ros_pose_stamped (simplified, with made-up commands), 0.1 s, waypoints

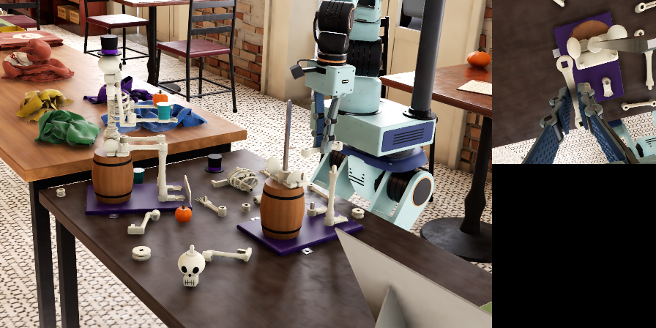R 356 228 241, 2 0 -100, 0 -100 0, 12. Base. Camera 1370 1296 741, -56 -75 -36, -81 59 4
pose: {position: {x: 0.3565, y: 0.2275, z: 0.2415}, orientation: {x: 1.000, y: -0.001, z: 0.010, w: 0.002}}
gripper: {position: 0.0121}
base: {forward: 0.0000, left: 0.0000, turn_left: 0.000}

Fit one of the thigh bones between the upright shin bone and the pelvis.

pose: {position: {x: 0.3457, y: 0.2139, z: 0.2281}, orientation: {x: 1.000, y: 0.003, z: 0.005, w: -0.001}}
gripper: {position: 0.0104}
base: {forward: 0.0003, left: -0.0002, turn_left: 0.000}
